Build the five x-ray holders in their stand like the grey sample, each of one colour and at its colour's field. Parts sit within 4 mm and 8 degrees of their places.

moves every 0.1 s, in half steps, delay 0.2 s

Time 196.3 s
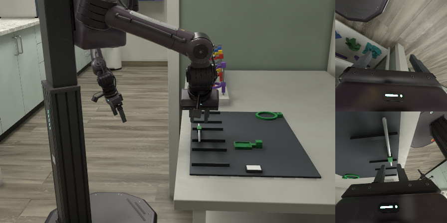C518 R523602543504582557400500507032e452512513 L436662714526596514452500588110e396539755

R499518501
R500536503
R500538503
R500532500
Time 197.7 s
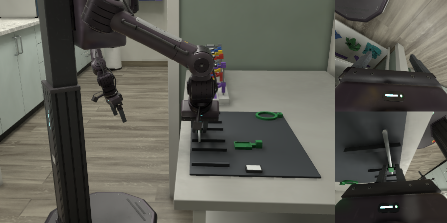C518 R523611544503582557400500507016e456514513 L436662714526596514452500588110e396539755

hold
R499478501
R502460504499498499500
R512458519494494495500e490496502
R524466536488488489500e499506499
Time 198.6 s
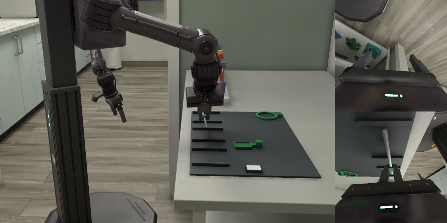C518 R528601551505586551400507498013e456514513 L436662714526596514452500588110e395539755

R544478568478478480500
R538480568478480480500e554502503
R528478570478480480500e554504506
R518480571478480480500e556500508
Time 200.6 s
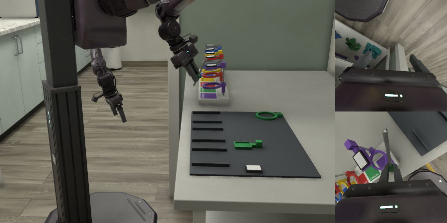C518 R527588622551586499448530420013e533490578 L436662714526596514452500588110e395539755

R502502557479480481500e445474648
R509502552478480480500e436478629
R516502550478478480500e428482610
R526504548478478482500e429490589
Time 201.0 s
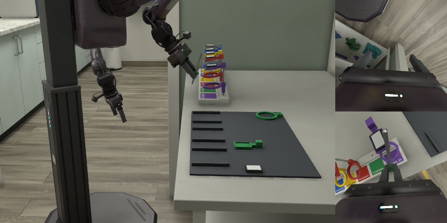C518 R526588634563578494463522410013e525481615 L436662715526596514452500588110e396539755

R533506547478478482500e443506570
R538506541479480481500
R537506534482482484500
R529504524487486488500
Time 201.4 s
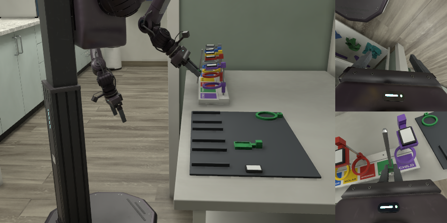C518 R532589646574566492481510402013e511479635 L436662715526596514452500588110e396539755

R519502515491490492500
R507500507
R500498500
R498498496501500499500
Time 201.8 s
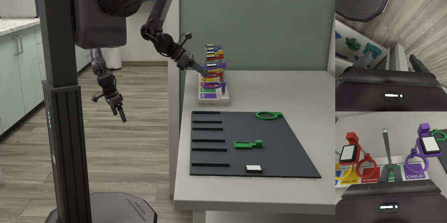C518 R539591652581558494492500400013e507484641 L436662715526596514452500588110e396539755

hold
hold
hold
hold
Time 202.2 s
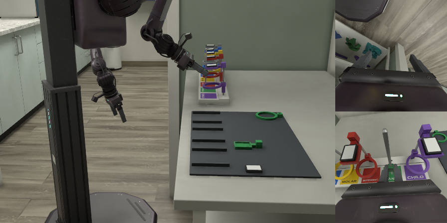C518 R539591652582557494493500400013e507484642 L436662714526596514452500588110e396539755

hold
R501500496
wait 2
R497498497
hold
Re512508492
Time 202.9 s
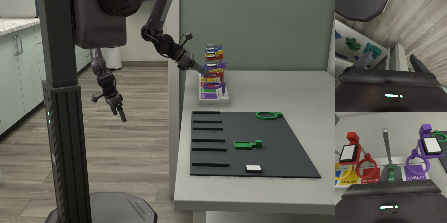C518 R539591652582557494493500400013e507484641 L436662715526596514452500588110e396539755

R500498497e526516483
Re525516485
hold
hold
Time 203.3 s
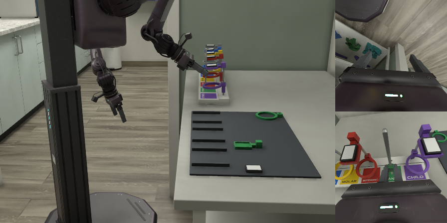C518 R539591652582557494492500400013e509486640 L436662715526596514452500588110e395539755

hold
B503498500
B512493500
B524485499
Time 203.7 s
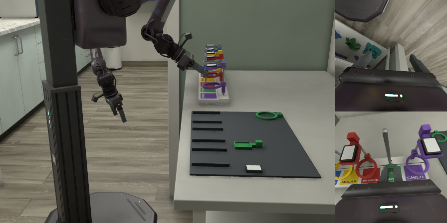C518 R539590652582557494493500400013e511487639 L436662715526596514452500588110e396539755

B532480499
B532481498
B524486499
B511494500
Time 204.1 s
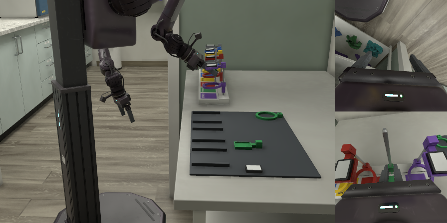C518 R552591651582557494492500400013e521487638 L449662714526596514452500588110e406539754

hold
hold
hold
hold
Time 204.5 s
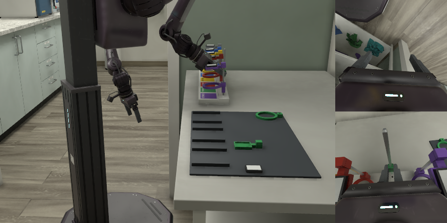C518 R557590651582557494492500400013e529487638 L454662714526596514452500588110e414539754

hold
hold
hold
hold
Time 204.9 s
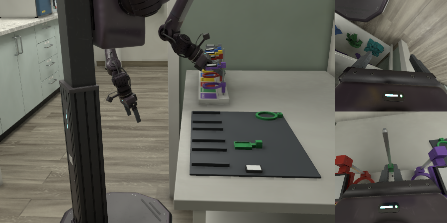C518 R557591651582558494492500400013e528487638 L454662714526596514452500588110e414539754

hold
R500508497
R500518497
R498520496
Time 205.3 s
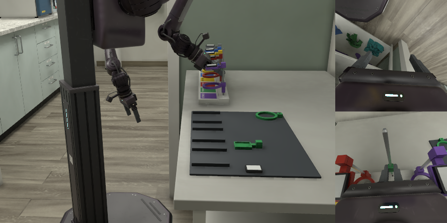C518 R556591651582557494492500400013e528487638 L454662714526596514452500588110e414539754

R498516496
R497516497
R499514499
R500518497
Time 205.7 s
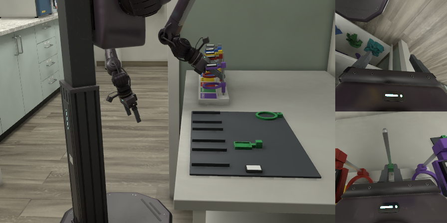C518 R556595651582557494492500400013e528490640 L454662714526596514452500588110e414539754

R500522497
R499524499
R497524497
R497514497
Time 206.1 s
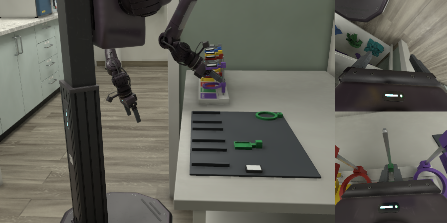C518 R557600651582557494492500400013e528494641 L454662714526596514452500588110e414539754

hold
R499500499
hold
R499500499500500500523
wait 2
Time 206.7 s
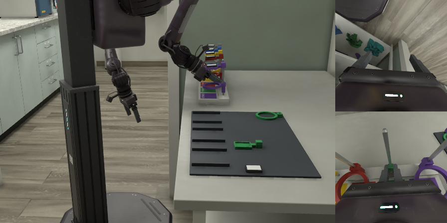C518 R557602651582557494492500400013e528497642 L454662714526596514452500588110e414539754

hold
hold
hold
R497496497501500501500
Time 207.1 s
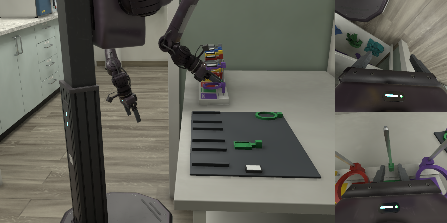C518 R556602651582557493492500400036e528497642 L454662714526596514452500588110e414539754

R491480498502500507500
R483462498502500515500
R476442497501500523500e518416448
R469428498501500525500e501392443
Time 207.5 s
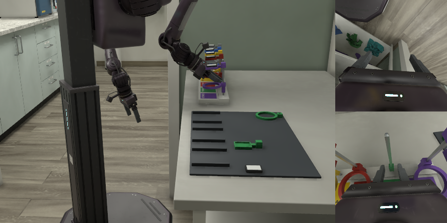C518 R555599651580560494492500400036e529495641 L454662714526596514452500588110e414539754

R462418500502500521500e486394444
R457410499502500515500e468396446
R459408495500500511500e461404445
R464410489500500508500e452410440
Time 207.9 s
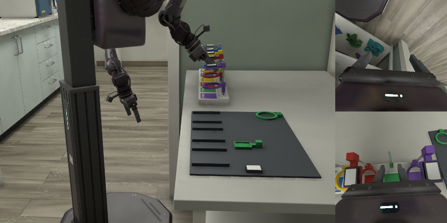C518 R548583651569573495492500400036e529474629 L454662714526596514452500588110e414539754

R486426474499500507500e469428428
R514444458500500506500e496454412
R544466443502500507500e531482395
R566486428500500506500e545502386
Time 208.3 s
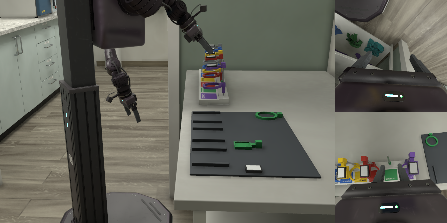C518 R543565648564577496493500400036e520454615 L454662714526596514452500588110e414539754

R575504425500500506500e552524385
R573514426500500506500e555546382
R571522426e552564376
R569530425500500503500e540580374
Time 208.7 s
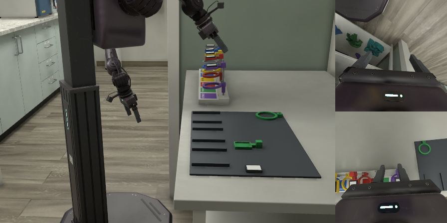C518 R557564633560580496494500400036e529454590 L454662714526596514452500588110e414539754

R565536424500500503500e530596370
R561542423502500504500e513612368
R556548421500500506500e494620374
R553550421499500504500e476618391
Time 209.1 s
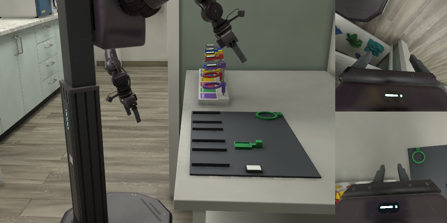C518 R572571617557582497494500400036e538471562 L454662714526596514452500588110e413538754

R551554424500500503500e462608408
R548556427500500503500e455594425
R547558426500500503500e451574441
R544558426502500504500e456552454
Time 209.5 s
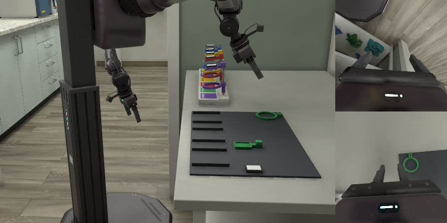C518 R584583600554584496493500400036e533496537 L454662714526596514452500588110e414539754

R540556430502498504500e462534468
R537554436500498503500e475522480
R529542451500498503500e487512491
R518528465e496504496
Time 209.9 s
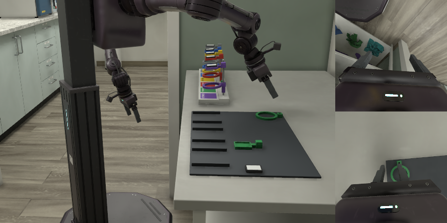C518 R594596584551586497493500400036e523509526 L454662713526596514452500588110e414539754

R508514483500500500500e499500499
Re501500501
hold
hold
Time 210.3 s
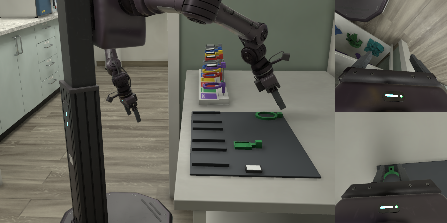C518 R598602578550587497494500400036e521511525 L454662713526596514452500588110e414539754

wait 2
R496498502
R497498503
R497498503
hold
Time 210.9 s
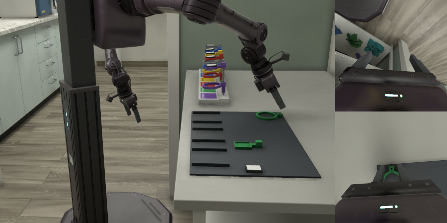C518 R598602578550587497494500400036e521511525 L454662713526596514452500588110e414539754

hold
hold
R499518499
R500536497
R499540499
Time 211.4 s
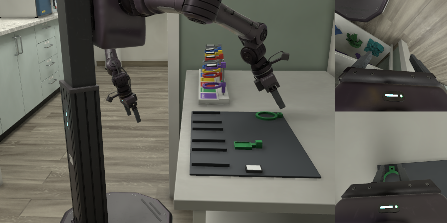C518 R598602578550587497494500400036e521511525 L454662713526596514452500588110e414539754

R497532500e512506508
R497518500e504506504
Re504502504
R497498500500502500500
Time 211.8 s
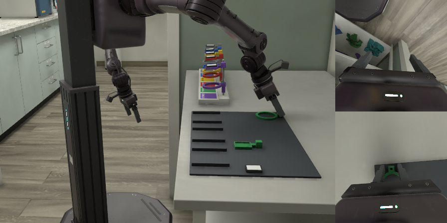C518 R598610578550587497494500400036e524511527 L454662714526596514452500588110e413539754

R500498500500502500464
R500498500500500500500
hold
hold
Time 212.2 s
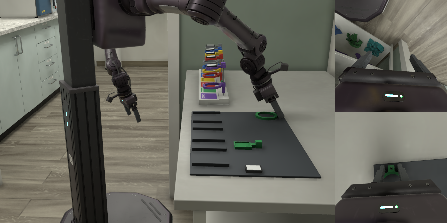C518 R598611578550587496493500400036e525512527 L454662714526596514452500588110e414539754

hold
hold
hold
hold
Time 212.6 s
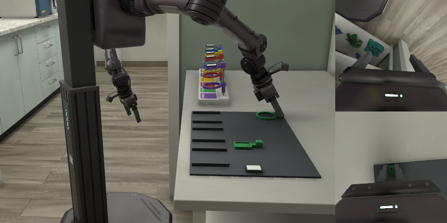C518 R598611578550587497493500400018e524512527 L454662713526596514452500588110e414539754

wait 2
R497478500
R494454503
R485438519
R476430538
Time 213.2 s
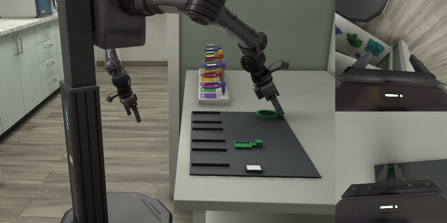C518 R598608578550587497493500400017e524512526 L454662714526596514452500588110e414539754

R469426551
R466424558
R463424561
R461424562
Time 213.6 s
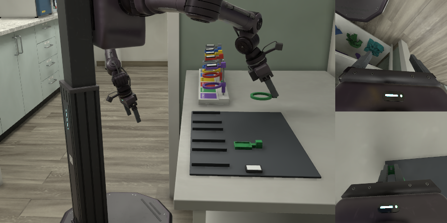C518 R593593587550587497494500400017e523510526 L454662713526596514452500588110e414539754

R460426564
R460432567
R460440570e549444559
R460446570e542418566
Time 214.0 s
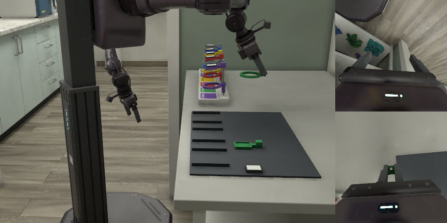C518 R585576600550587497494500400017e530506532 L454662714526596514452500588110e414539754

R460452570500502500500e534408575
R454462577e529406589
R448476583e521404607
R444490584e509406620
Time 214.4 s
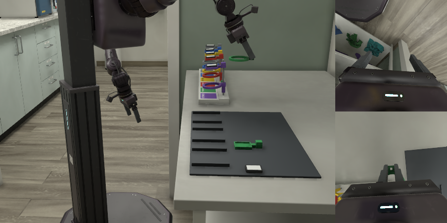C518 R576565616550586497493500400017e539491546 L454662714526596514452500588110e414539754

R442506583e495416626
R441516582e495444626
R441522576e499478616
R443526570501500501500e492484612
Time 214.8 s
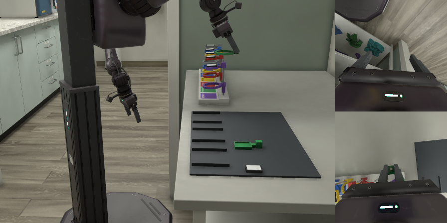C518 R564564635550586496492500400017e541470571 L454662714526596514452500588110e414539754

R454526556e484486594
R465518541
R478512521
R493504505
